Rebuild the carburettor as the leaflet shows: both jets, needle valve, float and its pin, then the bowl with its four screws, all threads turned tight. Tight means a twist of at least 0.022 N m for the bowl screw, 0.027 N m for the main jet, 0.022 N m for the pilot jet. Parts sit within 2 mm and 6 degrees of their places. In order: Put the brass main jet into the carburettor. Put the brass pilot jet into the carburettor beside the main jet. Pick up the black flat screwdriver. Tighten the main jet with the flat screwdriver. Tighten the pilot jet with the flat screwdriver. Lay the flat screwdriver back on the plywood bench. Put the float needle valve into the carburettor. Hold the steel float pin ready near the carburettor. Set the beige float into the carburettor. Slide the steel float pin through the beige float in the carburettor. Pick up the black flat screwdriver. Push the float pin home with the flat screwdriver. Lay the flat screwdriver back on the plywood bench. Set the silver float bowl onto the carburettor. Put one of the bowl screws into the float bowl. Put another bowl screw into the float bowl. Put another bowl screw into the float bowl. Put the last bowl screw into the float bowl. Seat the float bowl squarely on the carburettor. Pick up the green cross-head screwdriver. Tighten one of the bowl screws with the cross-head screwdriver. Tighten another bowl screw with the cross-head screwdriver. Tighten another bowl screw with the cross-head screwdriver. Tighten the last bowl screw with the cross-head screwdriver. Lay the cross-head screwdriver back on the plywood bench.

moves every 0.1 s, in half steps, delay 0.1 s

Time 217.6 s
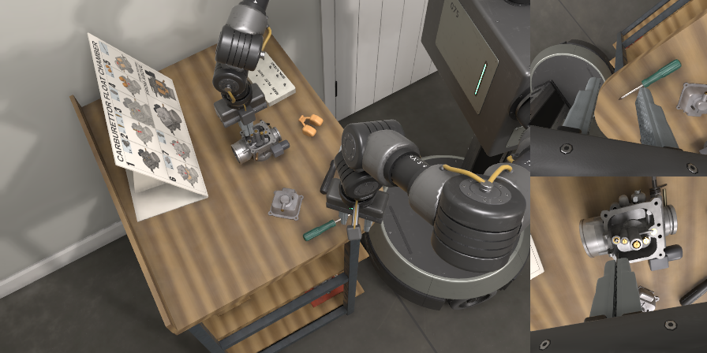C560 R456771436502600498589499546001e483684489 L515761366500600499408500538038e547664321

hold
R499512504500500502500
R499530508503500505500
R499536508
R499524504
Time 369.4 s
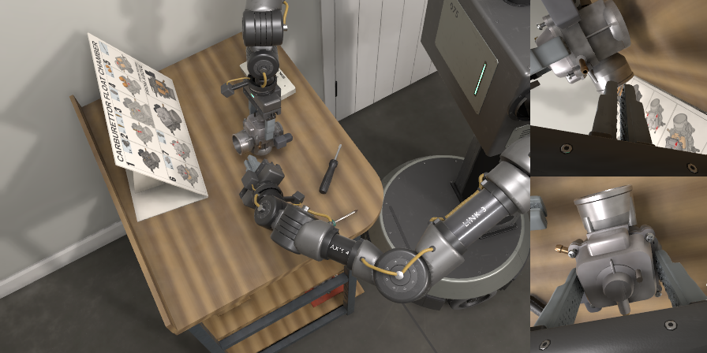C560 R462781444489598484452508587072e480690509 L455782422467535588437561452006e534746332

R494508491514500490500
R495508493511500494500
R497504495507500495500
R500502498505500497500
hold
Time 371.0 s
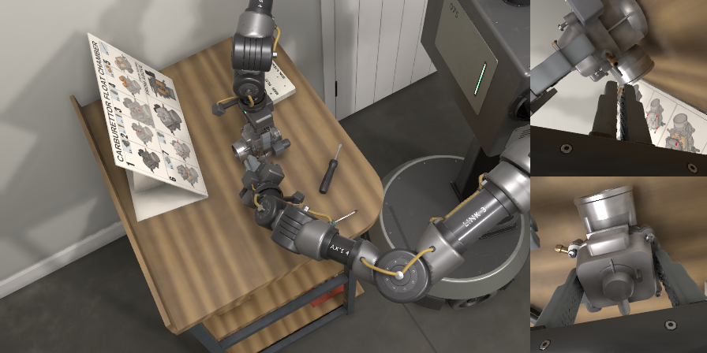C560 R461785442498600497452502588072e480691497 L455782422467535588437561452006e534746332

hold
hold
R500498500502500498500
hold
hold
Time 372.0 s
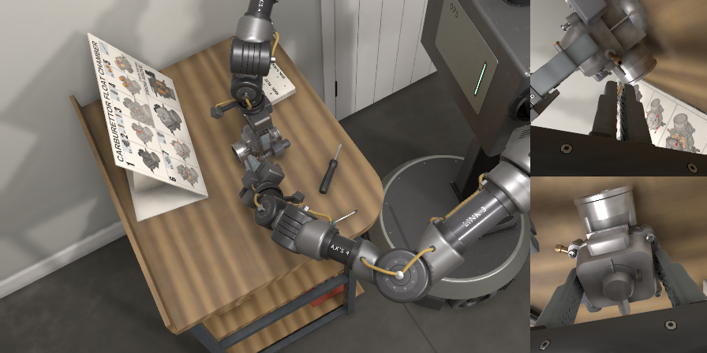C560 R460785441499600499452500588072e480691495 L455782422467535588437561452006e534746332

R500498498500500500500
R500498498500500500500
hold
hold
R500498500500500500500
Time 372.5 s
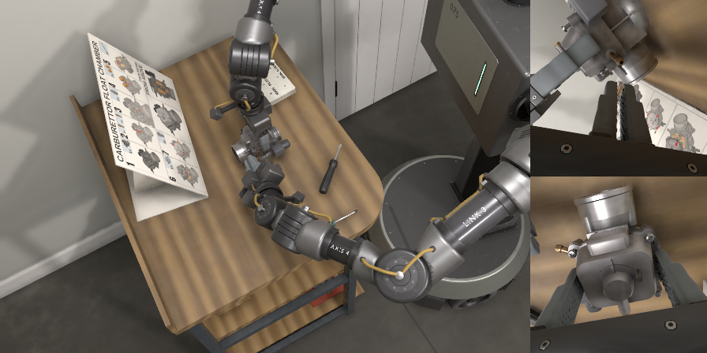C560 R460785441500600500452500588072e480691494 L455782422467535588437561452006e534746332

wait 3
R500498500500500500500
hold
hold
R500498500500502500507
hold
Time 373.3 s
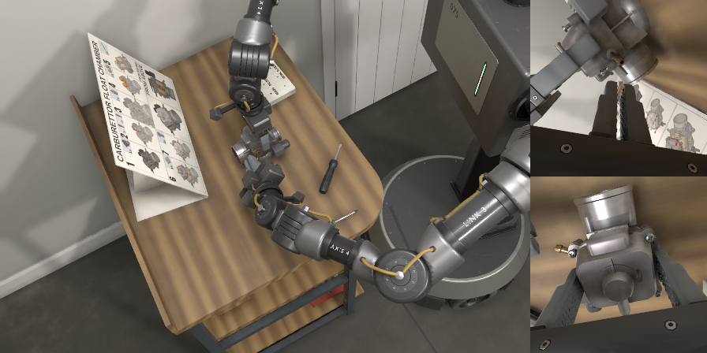C560 R460785441500600500452500588072e481691493 L455782422467535588437561452006e534746332

R500498500500500500500
hold
hold
hold
hold
R502498500500500500509
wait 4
R500502500500500500510
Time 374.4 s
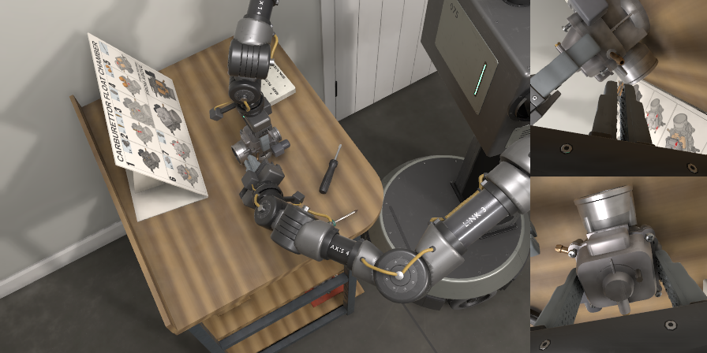C560 R460785441500600500452500588072e481691494 L455782422467535588437561452006e534746332

R500502500500500500505
hold
hold
hold
hold
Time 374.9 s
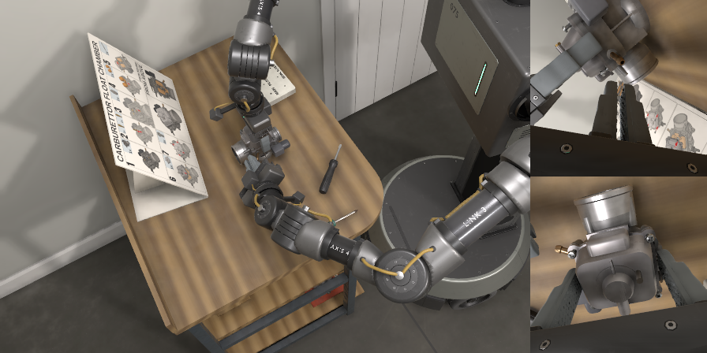C560 R460786441500600500452500588077e480692493 L455782422467535588437561452006e534746332

R502496500
R500490500
R498484500
R494484497
R493488495
hold
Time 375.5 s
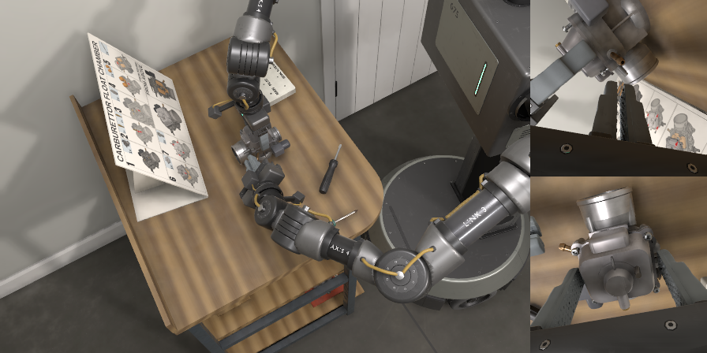C560 R459783441500600500452500588077e481690493 L455782422467535588437561452006e534746332

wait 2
R502500500500500500497
hold
R500500502
R500500502500500500497
hold
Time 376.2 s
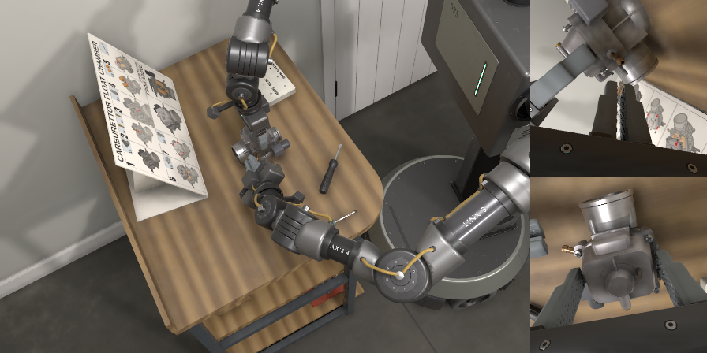C560 R459783440500600500452500588071e481690493 L455782422467535588437561452006e534746332

R500500500500500500497
hold
R500500500500500500497
hold
hold
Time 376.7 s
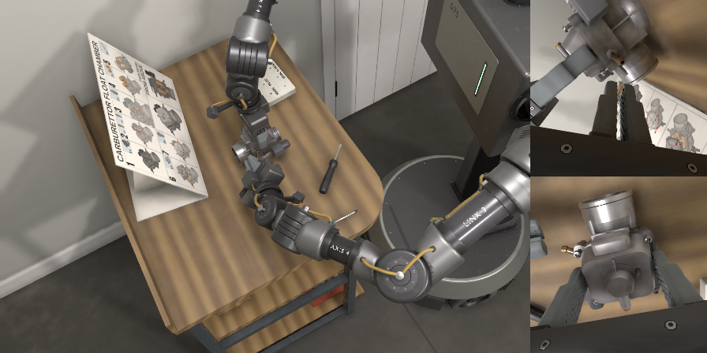C560 R459783440500600500453500588067e481690493 L455782422467535588437561452006e534746332

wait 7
R500498500
hold
R500496500
R502494500
hold
R500494500
hold
R500494500
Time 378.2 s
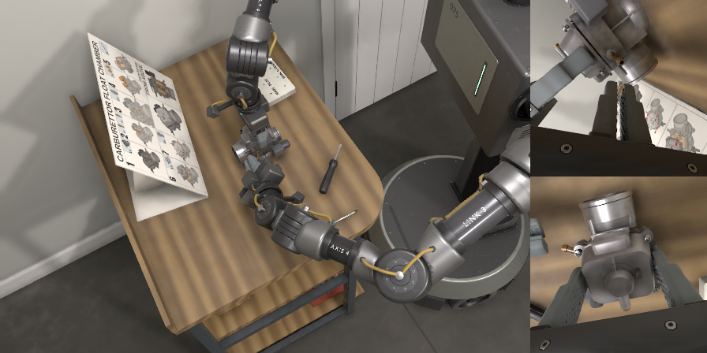C560 R459782441500600500452500588067e481689493 L455782422467535588437561452006e534746332

hold
hold
hold
L500510500
L500520500
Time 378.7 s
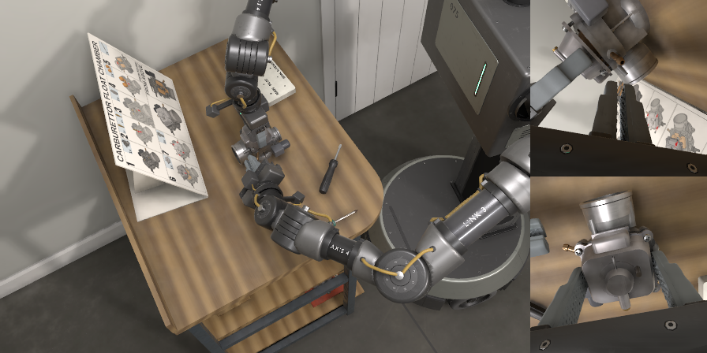C560 R459781441500600500452500588067e481689493 L455782422467535588437561452006e534746332

L502518502
L502508500
hold
hold
hold
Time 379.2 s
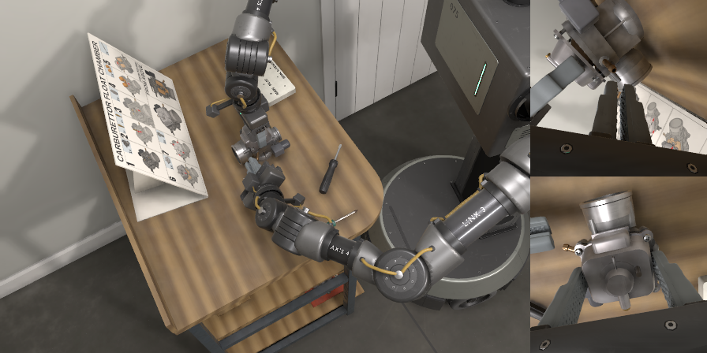C560 R459781441500600500452500588067e481689493 L455785422467535588437561452006e535748333

R502500500
R502502500
R502504500
R502506500
hold
R500504500
hold
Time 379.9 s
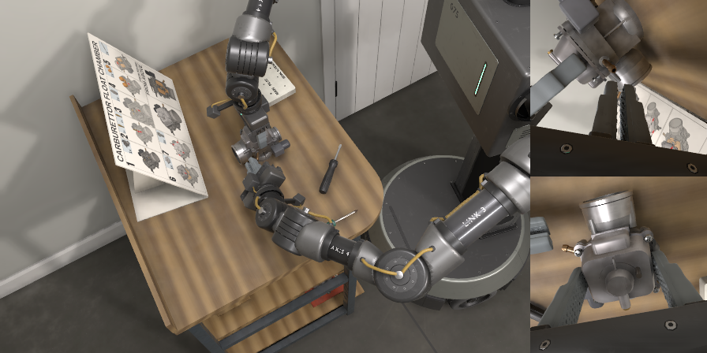C560 R459782440500600500452500588067e481690493 L455785422467535588437561452006e535748333

R500502500500500500511
hold
hold
hold
R502500500
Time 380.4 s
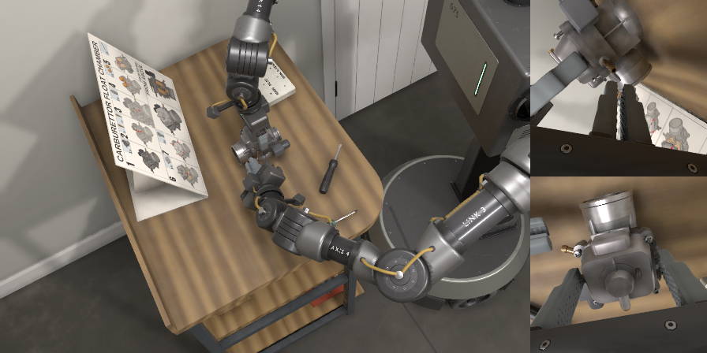C560 R459783440500600500452500588078e481690493 L455785422467535588437561452006e535748333

R506502503
R508506503
R506512503
R502514500
R502510500
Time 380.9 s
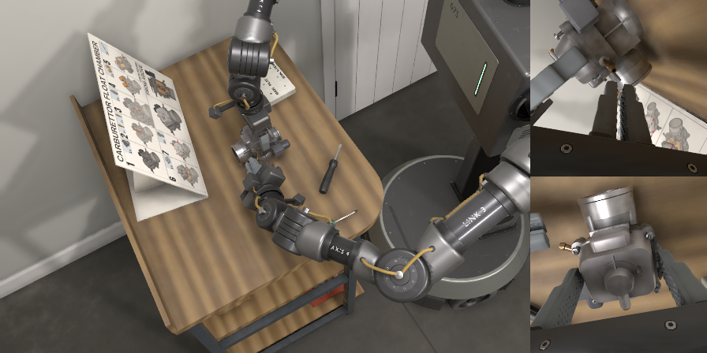C560 R460784441500600500452500588078e481691494 L455785422467535588437561452006e535748333

R500504500
hold
hold
hold
R500500500500500500497
R500500500500500500496
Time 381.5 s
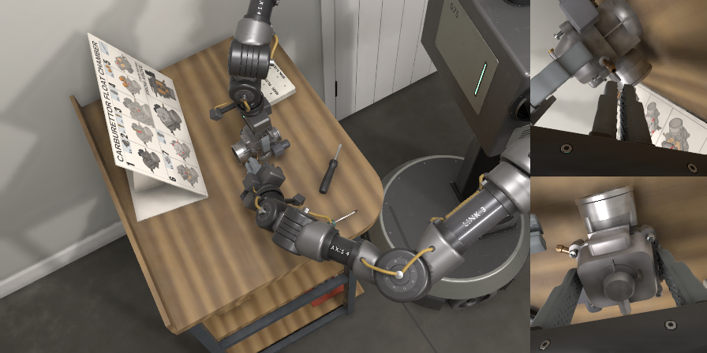C560 R460785441500600500452500588078e480692493 L455785422467535588437561452006e535748333

hold
R502500500500500500497
hold
hold
hold
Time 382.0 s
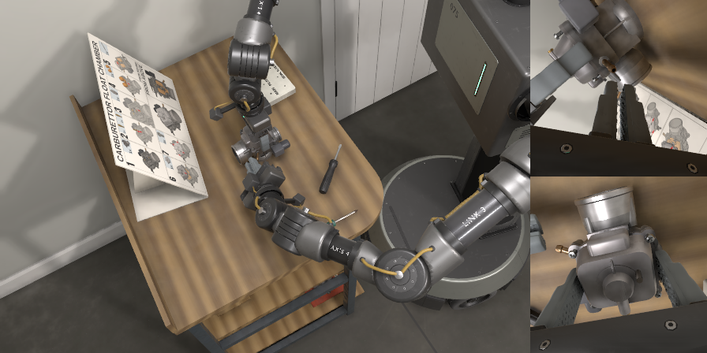C560 R460785441500600500453500588072e480692494 L455785422467535588437561452006e535748333

hold
R502500500500500500490
R502500500500500500490
R502500500500500500490
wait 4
R502496500
R502492500
